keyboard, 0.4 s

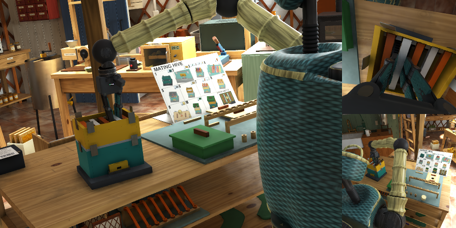R -253 442 1578, 1 100 -2, -90 0 -43, 17. Base. Camera 654, -3 28 96, 99 10 0

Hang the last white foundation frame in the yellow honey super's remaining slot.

> f8 s1 i1 x8
